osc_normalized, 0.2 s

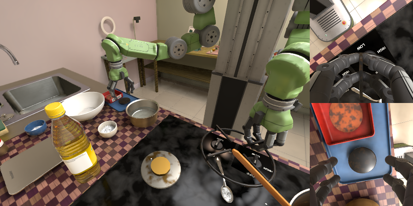R 426 -419 59, 0 0 -100, -99 14 0, 82, tips 18 -49 147, 18 49 147, -18 48 146, -18 -48 146. L 369 211 72, -4 3 -100, 55 84 0, 0, tips 19 6 146, 18 -9 146, -18 -5 145, -18 5 146. Base. Camera 797 192 444, -59 -58 -56, -68 74 -5

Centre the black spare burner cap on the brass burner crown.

[-0.001, 0.009, -0.036, 0.000, 0.000, 0.000, -0.18, 0.000, 0.024, 0.000, 0.000, -0.029, 0.000, 0.000, -0.028, 0.001, 0.000, 0.028, 0.000, 0.000, 0.000, 0.000, 0.000, 0.000, 0.000, 1.00, 0.000, 0.000, 0.000, 0.000, 0.000, 0.000, 0.000, 0.000, 0.000, 0.000, 0.000, 0.000, 0.000, 0.000, 0.000]
